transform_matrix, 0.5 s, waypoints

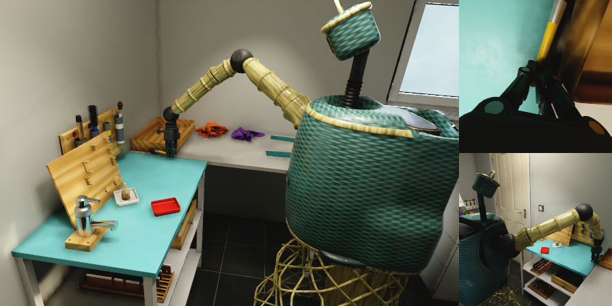R 772 -602 37, 1 1 -100, -25 -97 -1, 13. Base. Camera 380 900 731, 3 -91 -40, -100 -7 7
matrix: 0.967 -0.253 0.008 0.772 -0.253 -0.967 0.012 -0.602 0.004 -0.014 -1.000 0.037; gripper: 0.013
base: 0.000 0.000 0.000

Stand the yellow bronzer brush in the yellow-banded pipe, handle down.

matrix: 0.678 -0.735 0.005 0.749 -0.735 -0.678 0.004 -0.487 0.000 -0.006 -1.000 0.042; gripper: 0.000
